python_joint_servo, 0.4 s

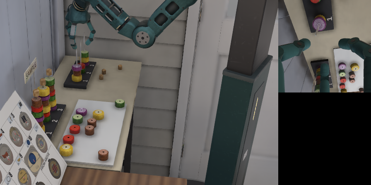R joints -16 30 99 -19 -92 -158, 561 97 210, 1 0 -100, -97 24 -1, 58, tips 0 -38 152, 32 19 152, -32 19 153. Torso joints 727. Base. Camera -451 1400 894, 42 -77 -48, -86 -51 6
arm.servo_j([-0.273, 0.521, 1.732, -0.328, -1.611, -2.750])
arm.gripper.move(0.058)
arm.move_thumb(0.000, -0.038, 0.152)
arm.move_index(0.032, 0.019, 0.152)
arm.move_middle(-0.032, 0.019, 0.153)
torso.move(0.727)
base.move(0.000, 0.000, 0.000)

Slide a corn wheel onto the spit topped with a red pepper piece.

arm.servo_j([-0.428, 0.330, 1.931, -0.275, -1.604, -2.814])
arm.move_thumb(0.000, -0.037, 0.152)
arm.move_index(0.033, 0.019, 0.152)
